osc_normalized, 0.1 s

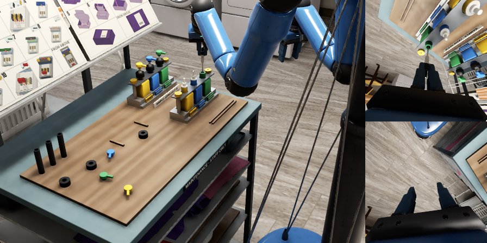R 300 -337 165, 14 -8 -99, 48 88 0, 53. L 531 -87 224, 25 -36 -90, 81 59 -1, 12. Base. Camera -419 1220 941, 53 -66 -54, -79 -61 -3

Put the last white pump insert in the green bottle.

[0.000, 0.000, 0.000, 0.000, 0.000, 0.000, -0.13, 0.000, -0.001, -0.071, -0.003, -0.005, -0.007, 0.84, 0.000, 0.000, 0.000]
